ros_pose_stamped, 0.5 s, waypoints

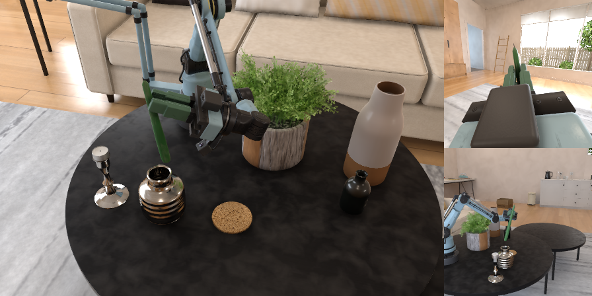R 451 69 774, 40 -82 40, -91 -34 23, 13. Camera 1006 341 1159, -75 -20 -63, -25 97 0
pose: {position: {x: 0.4507, y: 0.0689, z: 0.7736}, orientation: {x: 0.499, y: -0.229, z: 0.647, w: 0.529}}
gripper: {position: 0.0127}

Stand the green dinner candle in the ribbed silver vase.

pose: {position: {x: 0.4130, y: 0.0444, z: 0.7629}, orientation: {x: 0.386, y: -0.342, z: 0.638, w: 0.572}}
gripper: {position: 0.0000}
